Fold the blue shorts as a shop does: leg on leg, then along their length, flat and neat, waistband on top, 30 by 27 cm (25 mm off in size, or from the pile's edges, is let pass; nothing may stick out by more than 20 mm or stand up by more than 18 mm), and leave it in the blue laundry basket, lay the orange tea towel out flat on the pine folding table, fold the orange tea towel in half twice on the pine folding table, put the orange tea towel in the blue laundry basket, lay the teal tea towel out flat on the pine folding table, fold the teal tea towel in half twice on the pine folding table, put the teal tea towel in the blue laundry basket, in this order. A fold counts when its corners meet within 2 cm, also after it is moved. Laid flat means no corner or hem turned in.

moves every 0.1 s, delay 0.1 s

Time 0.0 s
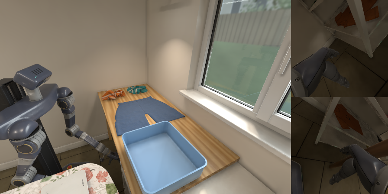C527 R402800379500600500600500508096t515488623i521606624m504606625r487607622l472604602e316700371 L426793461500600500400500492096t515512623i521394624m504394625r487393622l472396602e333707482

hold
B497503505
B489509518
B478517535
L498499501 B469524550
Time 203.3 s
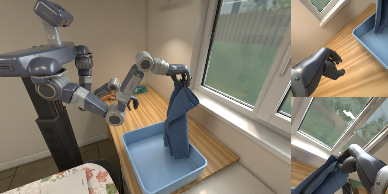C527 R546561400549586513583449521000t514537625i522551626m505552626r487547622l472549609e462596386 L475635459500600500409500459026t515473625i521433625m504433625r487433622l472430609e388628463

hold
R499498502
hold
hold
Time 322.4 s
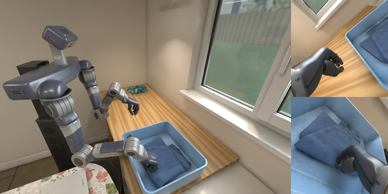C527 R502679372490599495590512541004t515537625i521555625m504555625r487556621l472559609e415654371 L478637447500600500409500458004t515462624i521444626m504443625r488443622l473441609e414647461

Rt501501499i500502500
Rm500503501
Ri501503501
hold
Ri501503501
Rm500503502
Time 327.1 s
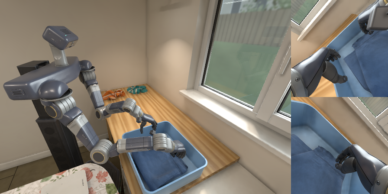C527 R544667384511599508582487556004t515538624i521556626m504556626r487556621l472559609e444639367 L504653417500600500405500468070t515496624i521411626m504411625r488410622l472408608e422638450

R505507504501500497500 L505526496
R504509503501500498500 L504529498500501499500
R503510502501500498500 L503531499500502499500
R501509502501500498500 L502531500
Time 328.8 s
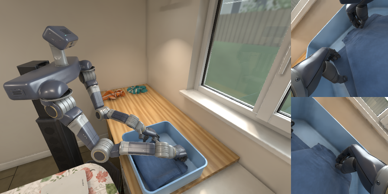C527 R547678386516598510581481556004t515538624i521556626m504556626r487556621l472559609e444640369 L508679415501600501404502471070t515496624i521411626m504410625r488410622l472408608e419642454

R499506501500500500500 L499506500
Rt500498501 L499506501
Rt500497501 Lt502500500
hold
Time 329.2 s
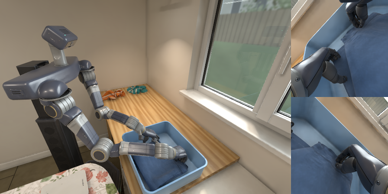C527 R548679386516598510581481556002t515540624i521556626m504556626r487556621l472559609e444640369 L508680415502600501404502471071t514496624i521411626m504410625r488410622l472408608e420642454

Rt500496501 Lt502499500
Li500499499
R499505501t500495502
L499505501t502498501
Rt500494502 Li500499500
Rt500494501 Lt503498501
hold
Rt500494501 Lt503498500m500500501
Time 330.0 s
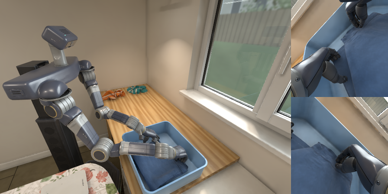C527 R548679386516598510581481556003t515538624i521556626m504556626r487556621l472559609e444640369 L508680415502600501404502471071t515496624i521411625m504411625r488410622l472408608e420642454

hold
Rt500494502 Li500500501
R499505501 Lt503497500
R502505502t500493502
R504505503
R504505504t500494501 L499505501
R504505504
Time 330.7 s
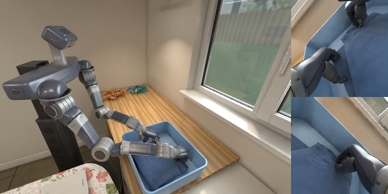C527 R549679386516598510581481556006t515535625i521556626m504556626r487556621l472559609e446638369 L508680415502600501404502471070t515496624i521411626m504411626r488410622l472408608e420642454

R504505504t499497500
R504504504t499499500
R504504504t499501500
R505504503t500502500 Li500499500m500499500
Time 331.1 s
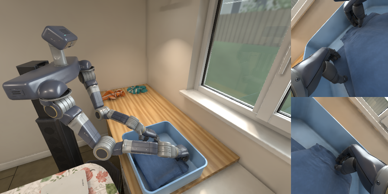C527 R551679388516598510581481556009t515532625i521556626m504556626r487556621l472559609e448637370 L508680415502600501404502471070t515496624i521411626m504411626r488410622l472408608e420642454

R505504503t500503500 Li501499499
R505504504t500503499 Lt502498501
R504503504t500503499
R504503504t500503499
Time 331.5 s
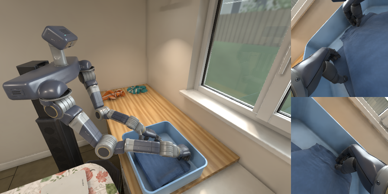C527 R554679389516598510581481556006t515535625i521556626m504556626r487556621l472559609e450635370 L508680415502600501404502471070t515496624i521410625m504411625r488410622l472408608e420642454

R505503504
R504503503t499502500
Rt499502500 Li499500500
Li499501500
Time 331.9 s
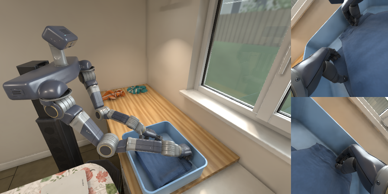C527 R556679390516598510581481556004t515538624i521556626m504556626r487556621l472559609e452633371 L508680415502600501404502471070t515496625i522410625m504411625r488410622l472408608e420642454

hold
Lt502498500
Lm500499500
Rt499499500 Li500501501
R499496501 L498497500t500495500i500507501m500505500r500504500l500507501
R498485501 L497484500i500506500
R496476498t500499500 L497473498t499496500i500504500r500504500l500506500
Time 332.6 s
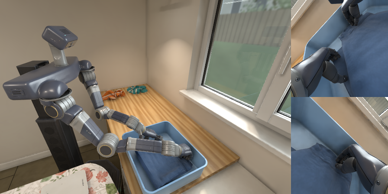C527 R556678390515598510581481556004t514538624i521556626m504556626r487556621l472559609e451634371 L508679415501600501404501471065t516493625i521414626m504412625r488412622l472413609e420642454

R493472494499502501500 L495470498500499500500t499496500i500504500m500505500r500504500l500504500
R489473489498503503500 L494474498500497501500t500496500i500505500m500505500r500505500l500505500
R486475484498503504500 L494478497499497501500t500496500m500505500r500505500l500505500
R485480480498503504500 L494483496499497501500t500496500i500505500m500505500r500505500l500505500
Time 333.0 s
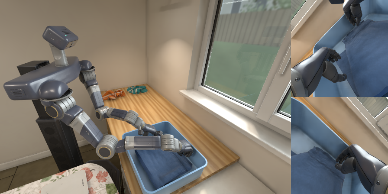C527 R552666386513599508583485554004t514537624i521556626m504556626r487556621l472559609e450634368 L506667413500600501405501468054t515488625i521420625m504419625r488418622l472419609e421639451

R484486479497503504500 L493487496500497501500t500496500i500505500m500505500r500505500l500505500
R482489478497503504500 L493490497500497501500t500496500i500505500m500505500r500505500l500505500
R481491478497502504500 L493491497499498501500t500496500i500505500m500505500r500505500l500505500
R480493478497502505500 L493492496499498501500t500496500i500505500m500505500r500506500l500505500
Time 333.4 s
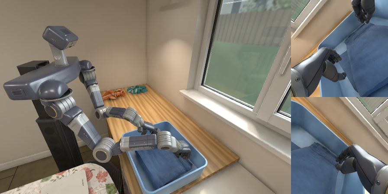C527 R545661376508600504586491550004t514537624i521556626m504556626r487556621l472559609e447636364 L504662412499600500407499464044t515484625i521426625m504425625r488424622l472425609e421638449

R478495478498503505500 L492494496499498502500t500495500i500505500m500505500r500506500l500505500
R478496478498503504500 L492496496500498502500t500495500i500505500m500505500r500506500l500505500
R477498479497503504500 L492497496500498501500t500495500i500505500m500505500r500506500l500505500
R476499480498503504500 L493497496499498501500t500495500i500505500m500505500r500506500l500505500
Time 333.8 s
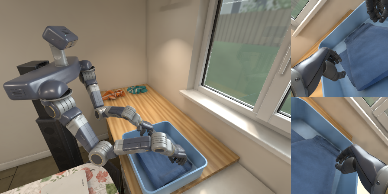C527 R537659367502600501588498547004t514537624i521556626m504556626r487556621l472559609e444637361 L501660410497600499408497462034t515479625i521431625m504430625r488430622l472431609e421637447

R476499481498502504500 L493498496499498501500t500495500i500505500m500505500r500506500l500505500
R475499482498502504500 L492499496499498502500t500495500i500506500m500505500r500506500l500505500
R474499483498503503500 L492499496499498502500t500494500i500506500m500505500r500506500l501505500
R479499487499502503500 L494499497t500494500i500506500m500505500r500506500l501504500
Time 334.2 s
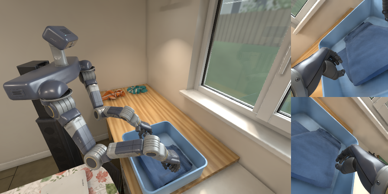C527 R524659357496600498590505543004t514537624i521556626m504556626r487556621l472559609e437642359 L498659407494600498409494459020t515473625i521438626m504437625r488438622l472438609e420636445

R490499494 L496499499t500494500m500505500
Lt500494500m500504500l500501500
L499500501t500498500i500502500m500501500
Lt501489497i500506498m500503499
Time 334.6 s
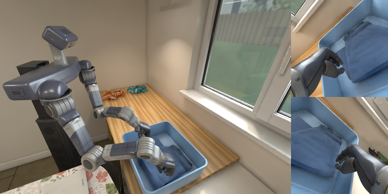C527 R521659354493600497591507542004t514537624i521556626m504556626r487556621l472559609e436642358 L496659406494600497409493458008t515466625i521443626m504443626r488443622l473441609e420636445

R496501500 L495502498t500497500i501500500m500501500
R491505496 L488506494i500499500
R488509494 L483509491i500497501
R489511494 L482511491
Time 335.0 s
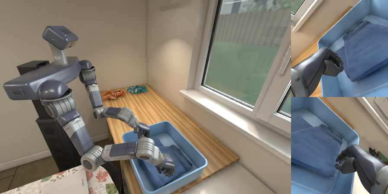C527 R519660354493600497591507542004t514537624i521556626m504556626r487556621l472559609e435643359 L494660405494600497409493458002t516461624i521445625m504444625r488443622l473441609e419636445

R490513495 L485513492
R491514495 L487515493
R491516495 L489516495
R492518496 L489518496
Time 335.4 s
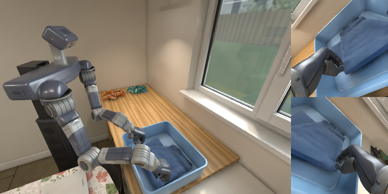C527 R514667350493600497591507542004t514537624i521556626m504556626r487556621l472559609e429646360 L487667401494600497409493458004t515462625i521444626m504444626r488443622l473441609e414639446

R494515498 L492515497
L496507499
R499500500
hold
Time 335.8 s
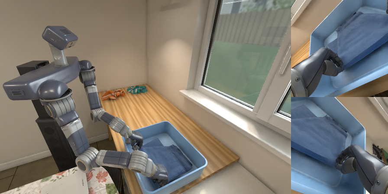C527 R513672349493600497591507542004t514537624i521556626m504556626r487556621l472559609e427648361 L485672400494600497409493458004t515462625i521444626m504444626r488443622l473441609e413641447

hold
R499503501 L499503501
R499511501 L499510501
R499517501 L499516501
R499518501 L499518501
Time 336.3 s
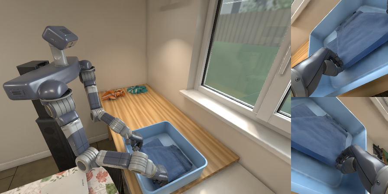C527 R513675349493600497591507542004t514537624i521556626m504556626r487556621l472559609e426648362 L485675400494600497409493458004t515462625i521444626m504444626r488443622l473441609e412641448

R499515501 L499515501
R498511501i500501500 L499510501
L499509501
R498508500500500501500t501499501m499502501 L499508501t500500499
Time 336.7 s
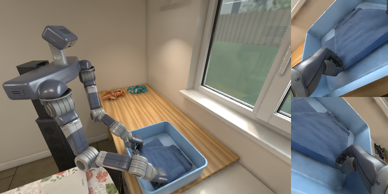C527 R513679350495600497591506542002t514538624i521554625m504555625r487556621l472559609e425649362 L485679400495600497409494458003t515463625i521445625m504444625r488443622l473441609e412642448

Ri500503501 Li501498501m500499500
R498507500 L498507501i501497501
Ri500504501 Li501496501
Rm500503501 L498506501t500498500
R498506500i501505501 Li500495501m500499500
hold
Rt502498500i501505502 Li500495502m500499501
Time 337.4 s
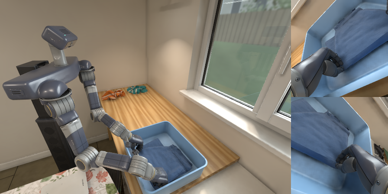C527 R513679349495600497591506542003t515538624i521555625m504556625r487556621l472559609e425649362 L485679400495600497409494458004t515463624i521445625m504444625r488443622l473441609e412642448

Rm500503502 Lm500499501
L498507501t500498499
Ri500505502 Li501495502
Rt501498501
Li501494502
Ri500506502
Rt501497501 Lt499499500
R498504501 L499504501
R497494501 L499493502
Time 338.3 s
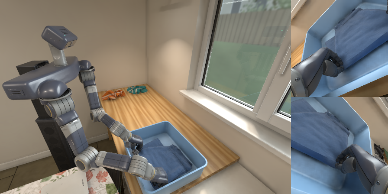C527 R513679349495600497591506542004t515537624i521556626m504557626r487556621l472559609e425649362 L485679400495600497409494458004t515462624i521444625m504443626r488443622l473441609e412642448

R497484501t500497500i501506501 L500481502i500494502
R497481502t500499500 L500472503t500500501i500496501
R496483503t499501500i500498499m500499500 L499468505t501501500i500502499m500501499
R495487505t499502500i500496499m500498499 L500468507t501501500i500504498
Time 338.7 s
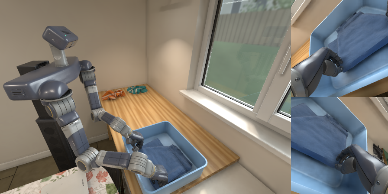C527 R512672350494600497591507542010t516535625i522561627m504558626r487556621l472559609e426648362 L485669400494600497409493458006t514462624i521439627m504443626r488443622l473441609e413640447

R495490507i499495499 L501469509501500499500i500504499
R495494508 L501472510
R495497508 L500474512
R495498508 L498477515500500499500
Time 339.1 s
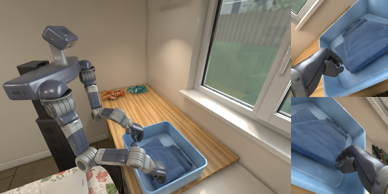C527 R510670353494600497591507542005t515537625i521556626m504557626r487556621l472559609e425649363 L486656405495600498409494458004t515463624i521443626m504444625r488443622l473441609e416638446

R494498509 L497479518
R494499509 L496481522501500499500
R494500509 L496482525501500499500
R494499508 L495484526501500498500
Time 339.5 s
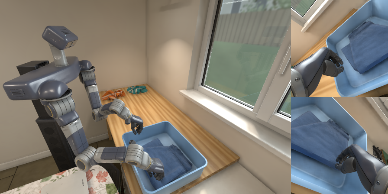C527 R508669356494600497591507542005t515537625i521556626m504557626r487556621l472559609e423650364 L485647414497600499409496458004t515463624i521443626m504444625r488443622l473441609e416640448

R495499507 L495486528
R495500507 L494488528
R495500507 L494489527501500499500
R496501506 L494490528
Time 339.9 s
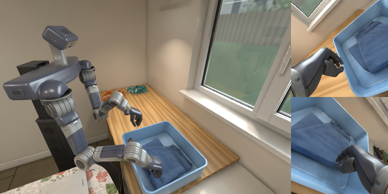C527 R506670359494600497591507542005t515537625i521556626m504557626r487556621l472559609e422651365 L483642424498600499409498458004t515463624i521443626m504444625r488443622l473441609e416642451

R496502505 L493491528e496505506
R496502505 L492493528e491504501
R496503505 L491493527e488504498
R497504505 L490494528501500499500e487504498
